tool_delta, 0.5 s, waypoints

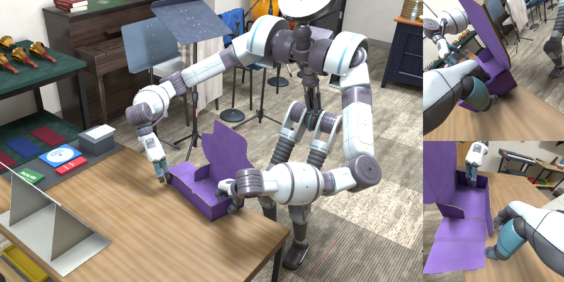R -172 986 1377, 21 97 15, 26 9 -96, 59, tips 21 18 153, 29 98 154, 6 98 155. L 87 1012 1184, -4 100 7, 52 8 -85, 3, tips 23 -49 151, 30 -73 153, 6 -72 152. Base. Camera 1841, 1 52 85, 100 -2 0

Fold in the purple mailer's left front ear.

R558482539476489496499t500501500i500500500m500501500 L500501513499501500497t501481493i500514495m500506498 B500500500
